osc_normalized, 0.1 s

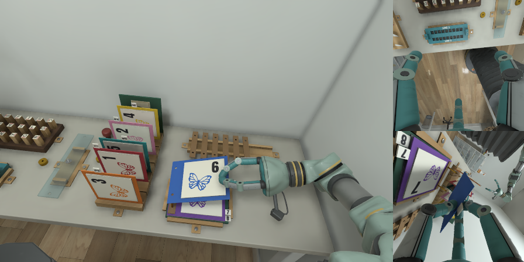R 267 -505 123, 37 88 -28, 7 27 96, 0, tips 0 -10 146, 5 4 145, -5 4 145. L 483 165 328, 0 0 -100, 0 -100 0, 142, tips 0 82 147, 71 -41 147, -71 -41 147. Base. Camera 13 -316 595, 65 -26 -71, -32 -94 5

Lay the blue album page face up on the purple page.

[0.000, -0.003, -0.017, 0.000, 0.000, 0.000, 0.53, 0.000, 0.000, 0.000, 0.000, 0.000, 0.000, 0.000, 0.000, 0.000, 0.000, 0.000, 0.000, 0.000, 0.000, 0.000, -1.00, 0.000, 0.000, 0.000, 0.000, 0.000, 0.000, 0.000, 0.000, 0.000, 0.000, 0.000, 0.000]
